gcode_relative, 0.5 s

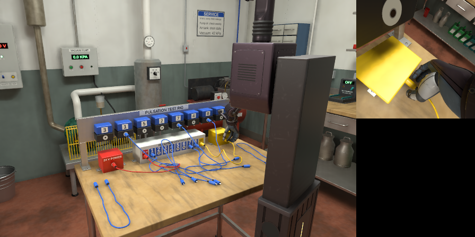R 422 -383 864, 26 33 -91, -13 -92 -37, 29, tips 13 19 104, 18 60 105, 3 60 105, -10 60 102, -23 61 91. Base. Camera -392 825 1414, 68 -67 -28, -70 -71 0

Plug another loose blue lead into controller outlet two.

G91 G1 X-42.6 Y2.2 Z43.9 A0.0 B0.3 C0.3 S28.4
